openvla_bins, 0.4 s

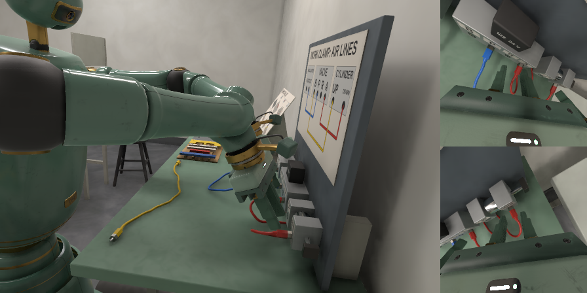R 106 133 509, 44 87 21, -39 39 -83, 30. L 128 87 665, 44 89 10, 14 4 -99, 30. Base. Camera 368, 7 -95 -30

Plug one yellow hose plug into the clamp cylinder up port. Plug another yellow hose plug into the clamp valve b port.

73 112 131 121 185 153 68 82 95 188 143 69 117 68 128 128 128
